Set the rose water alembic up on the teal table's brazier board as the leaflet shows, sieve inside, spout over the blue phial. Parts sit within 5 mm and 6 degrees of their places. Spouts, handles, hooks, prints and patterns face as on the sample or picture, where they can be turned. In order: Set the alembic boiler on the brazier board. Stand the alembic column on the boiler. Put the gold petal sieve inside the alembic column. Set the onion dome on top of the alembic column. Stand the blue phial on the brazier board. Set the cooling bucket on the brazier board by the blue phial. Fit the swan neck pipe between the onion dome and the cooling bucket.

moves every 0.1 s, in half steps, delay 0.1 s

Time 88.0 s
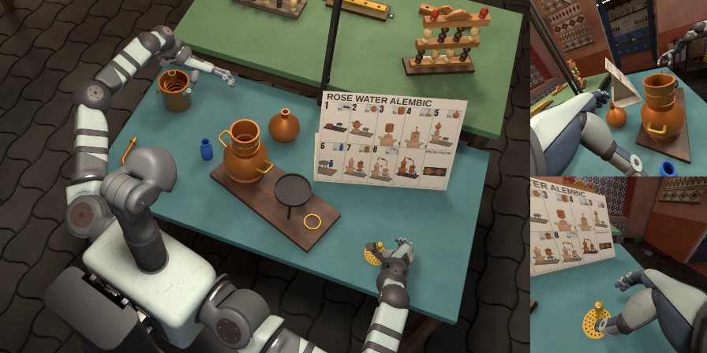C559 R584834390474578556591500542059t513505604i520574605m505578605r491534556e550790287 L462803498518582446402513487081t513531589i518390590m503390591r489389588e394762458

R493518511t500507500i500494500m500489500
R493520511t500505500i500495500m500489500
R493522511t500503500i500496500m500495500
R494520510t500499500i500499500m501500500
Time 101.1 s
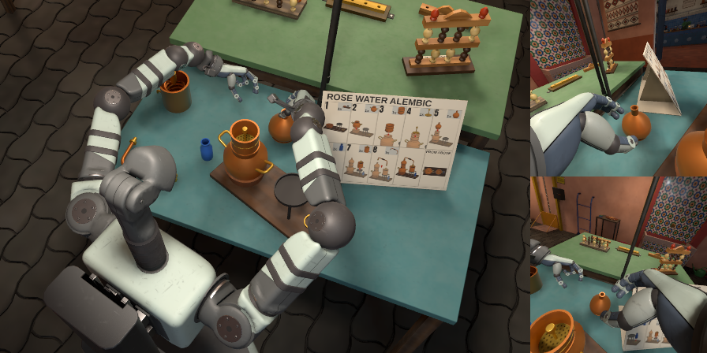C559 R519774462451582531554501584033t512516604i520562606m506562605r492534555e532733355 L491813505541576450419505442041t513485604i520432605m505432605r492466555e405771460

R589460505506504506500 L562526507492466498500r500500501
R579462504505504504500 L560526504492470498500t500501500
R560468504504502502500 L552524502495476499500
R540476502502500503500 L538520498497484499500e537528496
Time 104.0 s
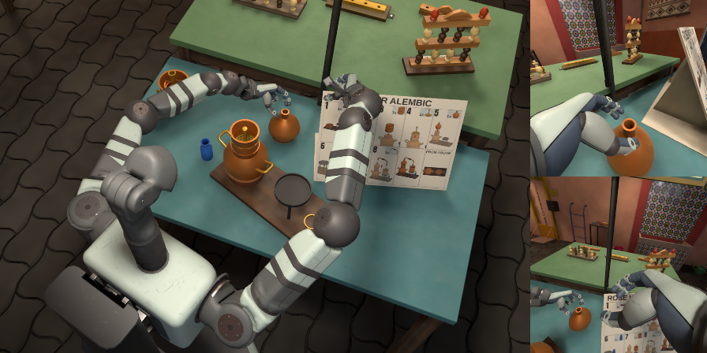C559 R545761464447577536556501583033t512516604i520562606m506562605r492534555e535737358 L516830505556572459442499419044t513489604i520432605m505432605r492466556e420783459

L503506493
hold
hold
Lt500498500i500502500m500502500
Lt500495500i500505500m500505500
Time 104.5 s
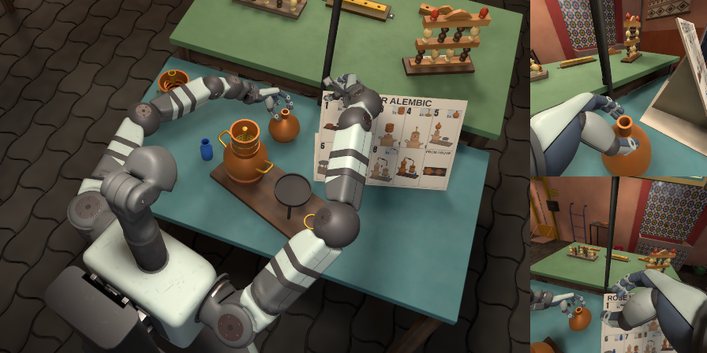C559 R544761464447577536556501583033t512516604i520562606m506562605r492534555e535737358 L518832504556572459442499419044t513489604i520432605m505432605r492466556e421784459

hold
Lt500495500i500505500m500505500
Lt500496500i500505500m500505500
Lt500496500i500505500m500505500
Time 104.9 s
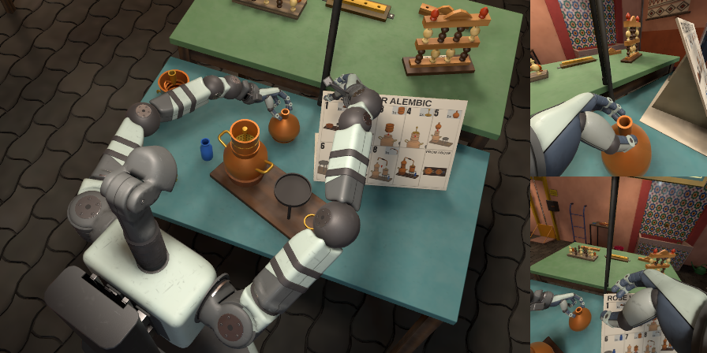C559 R545761464447577536556501583033t512516604i520562606m506562605r492534555e535737358 L518832504556572459442499419034t513484604i520438605m505438605r492466556e421784459

Lt500496500i500506500m500505500
Lt500496500i500506500m500505500
Lt500496500i500506500m500505500
Lt500496500i500500499m500505500
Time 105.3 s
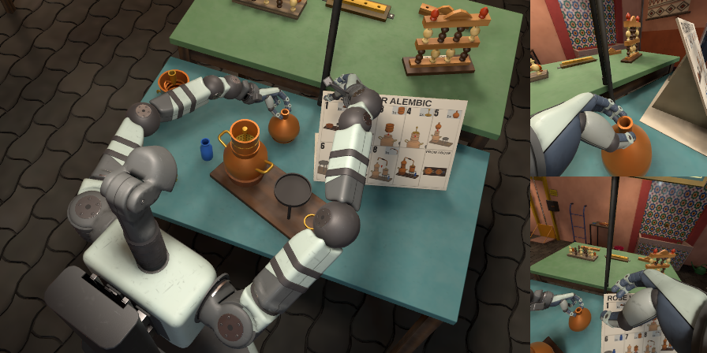C559 R545761464447577536556501583033t512516604i520562606m506562605r492534555e535737358 L518832504556572459442499419023t513480604i520444606m505444605r492466556e421784459

Lt500496500i500498500m500505500
Lt500499500i500502500m501500500
Lt500493498i500506499m500503498r500500499
Lt501486496i499510498m500506497r500500497
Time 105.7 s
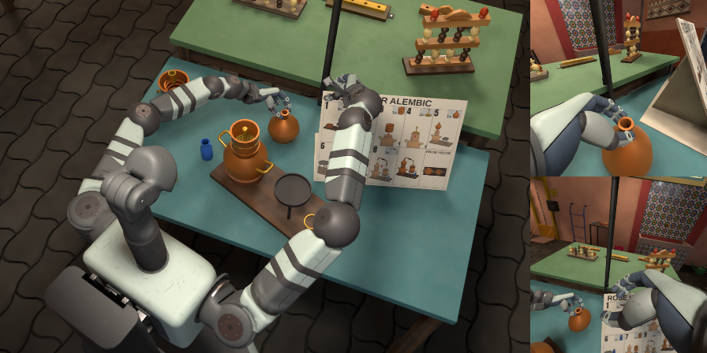C559 R544761464447577536556501583033t512516604i520562606m506562605r492534555e535737358 L518832504556572459442499419020t513478605i520445606m505446606r492466556e421784459

Lt501482494i499510497m499509496
L498490497
L498478497t501482494i499510497r500500498
L499466498m500509497r500500498
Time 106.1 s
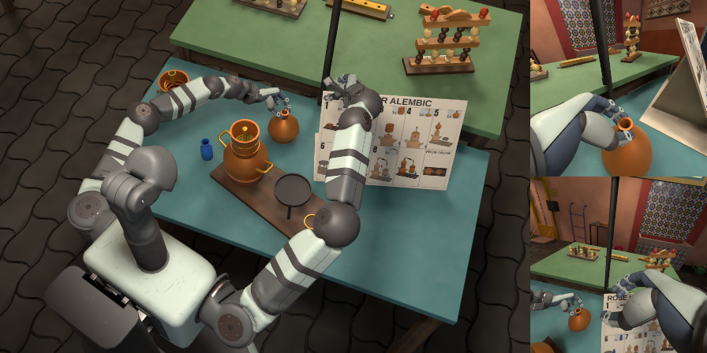C559 R545761464446577536556501583033t512516604i520562606m506562605r492534555e535737358 L518831504556572459442498419016t512476604i520447605m505447605r492466553e421784459

L499458498t503482495r500500498
L498460497i498509497r500500498
L498468497
Lt504482494r500500498
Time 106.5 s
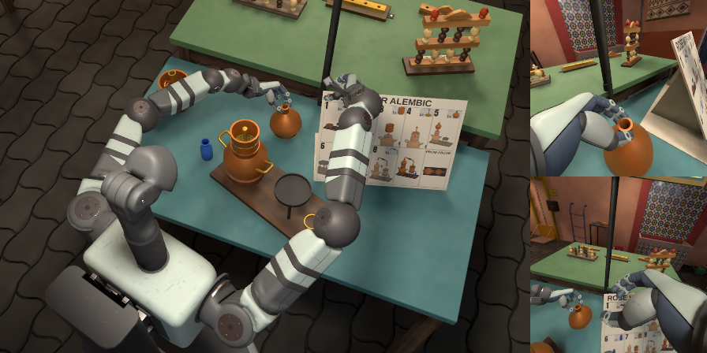C559 R544761464447577536556501583033t512516604i520562606m506562605r492534555e535737358 L518824504556572459442499419016t511477604i520448605m505447605r492466550e421780459

L496492498
hold
L498494497t504482494r500499498
hold
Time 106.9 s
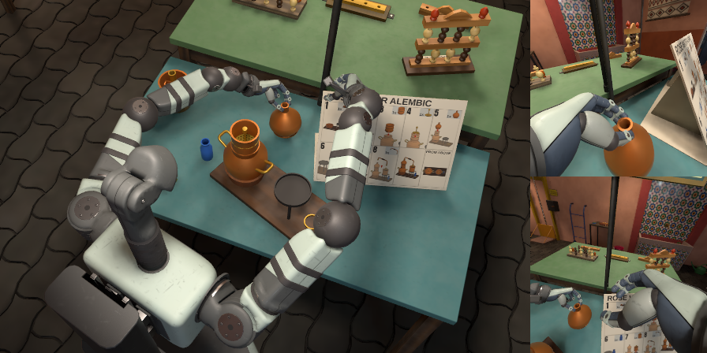C559 R545761464446577536556501583033t512516604i520562606m506562605r492534555e535737358 L518823504556572459442499419016t512476604i520448605m505447605r492466549e420779459

hold
hold
Lr499499499
L498496497
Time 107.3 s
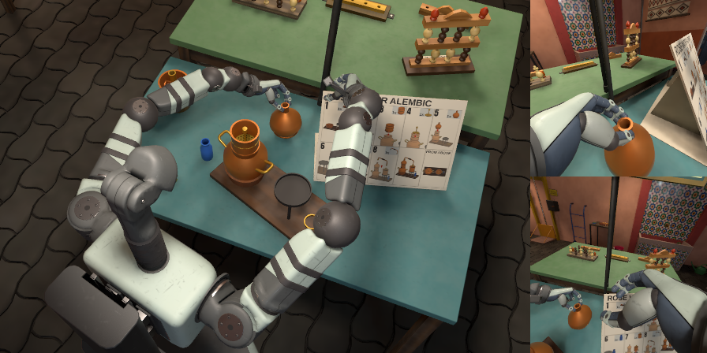C559 R545761464447577536556501583033t512516604i520562606m506562605r492534555e535737358 L518823504556572459442499419016t513477604i520448605m505447605r492465547e420779459

hold
hold
L497484495
L495472491
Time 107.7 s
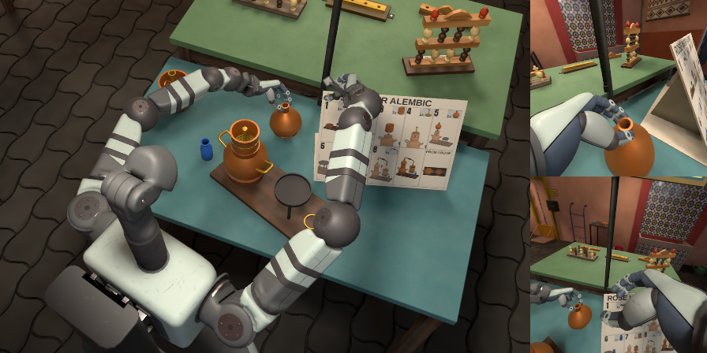C559 R545761464447577536556501583033t512516604i520562606m506562605r492534555e535737358 L518823504556572459442499419016t513477604i520448605m505447605r491464546e420779459

L492458491
L490446487
L488428484502504499500
L484416481500506500500
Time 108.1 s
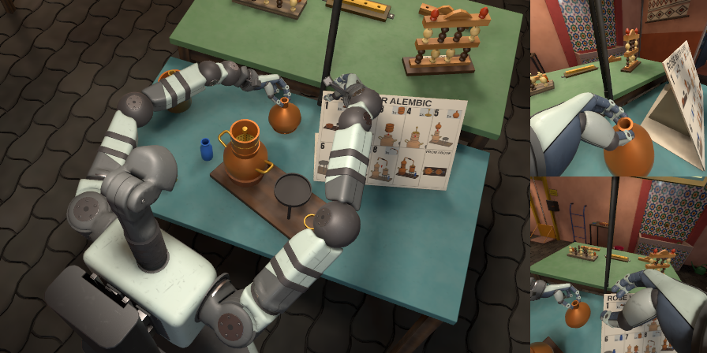C559 R545761464446577536556501583033t512516604i520562606m506562605r492534555e535737358 L517814502556572459442499419016t513477604i520448605m505447605r491464546e418774459

L481406476501510502500
L478400471501512502500
L474398469501514502500
L471398464501516502500e500454484
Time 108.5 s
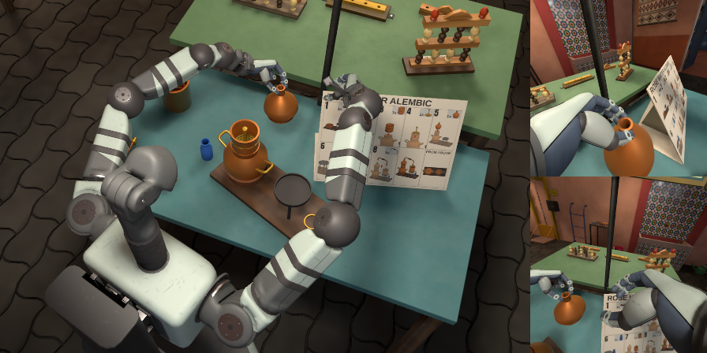C559 R545761464446577536556501583033t512516604i520562606m506562605r492534555e535737358 L513793497552573455435499424016t513477604i520448605m505447605r491464546e414763457

L467404457501516502500
L461410451501516502500
L454422442501514502500
L447432434501514502500
